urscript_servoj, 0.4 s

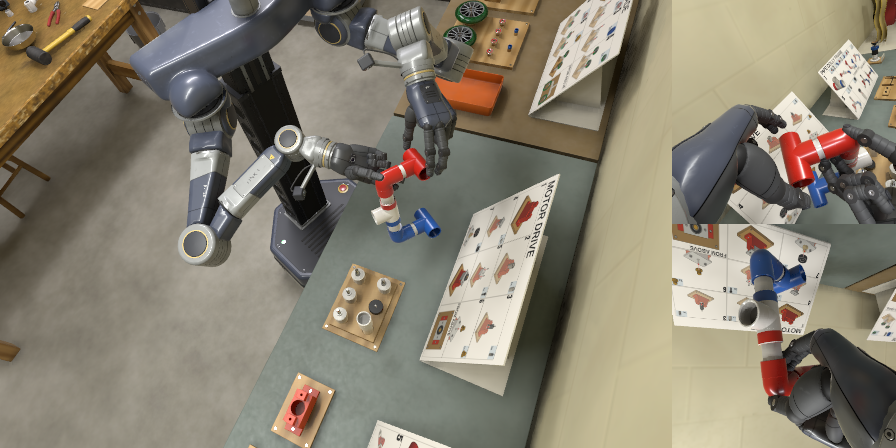R joints 42 71 -86 130 0 -64 -78, 511 -61 340, 89 5 45, 33 60 -73, 33, tips 14 22 124, 24 66 125, 6 74 125, -10 43 56, -22 42 51. L joints 20 79 -41 99 53 -89 43, 534 11 365, 19 -37 -91, -91 28 -31, 92, tips 15 7 124, 24 -100 126, 7 -100 125, -10 -40 66, -21 -39 59. Torso joints 557. Base. Camera 886 -389 1072, -45 22 -87, 68 72 -16
servoj([0.7350, 1.2341, -1.5023, 2.2674, -0.0004, -1.1256, -1.3593]) # right
rq_move(168) # right
set_thumb([0.014, 0.022, 0.124]) # right
set_index([0.024, 0.066, 0.125]) # right
set_middle([0.006, 0.074, 0.125]) # right
set_ring([-0.010, 0.043, 0.056]) # right
set_little([-0.022, 0.042, 0.051]) # right
servoj([0.3516, 1.3804, -0.7164, 1.7308, 0.9255, -1.5465, 0.7531]) # left
rq_move(11) # left
set_thumb([0.015, 0.007, 0.124]) # left
set_index([0.024, -0.100, 0.126]) # left
set_middle([0.007, -0.100, 0.125]) # left
set_ring([-0.010, -0.040, 0.066]) # left
set_little([-0.021, -0.039, 0.059]) # left
set_torso([0.557])
set_base([0.000, 0.000, 0.0000])

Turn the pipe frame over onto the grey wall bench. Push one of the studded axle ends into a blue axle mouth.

servoj([0.7329, 1.2344, -1.5022, 2.2678, -0.0030, -1.1273, -1.3573]) # right
rq_move(208) # right
set_thumb([0.016, 0.053, 0.114]) # right
set_index([0.023, 0.054, 0.122]) # right
set_middle([0.005, 0.057, 0.120]) # right
set_ring([-0.011, 0.042, 0.056]) # right
set_little([-0.021, 0.041, 0.051]) # right
servoj([0.3167, 1.6216, -0.5809, 1.5624, 1.0534, -1.6736, 0.7233]) # left
rq_move(12) # left
set_thumb([0.016, 0.007, 0.124]) # left
set_ring([-0.010, -0.040, 0.065]) # left
set_base([0.000, 0.000, 0.0001])
